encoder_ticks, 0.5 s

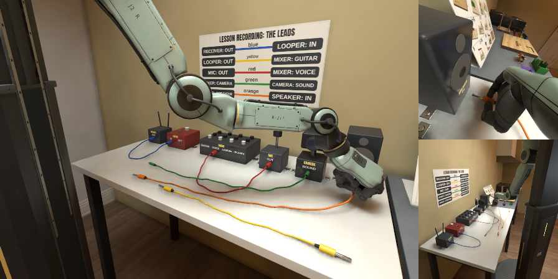R joints 6 24 60 -13 -49 58, 753 -78 28, 22 29 -93, 63 -77 -9, 1, tips 21 41 127, 25 67 130, 8 54 76, -14 52 68. Torso joints 742. Base. Camera 217 -553 375, 19 94 -30, 98 -20 -1
2120,2318,2735,1895,1489,2708,1,21,41,127,25,67,130,8,54,76,-14,52,68,742,0,0,2048

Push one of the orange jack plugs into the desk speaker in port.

2117,2326,2709,1891,1508,2712,0,23,47,126,26,60,127,8,54,75,-14,52,67,742,0,0,2048
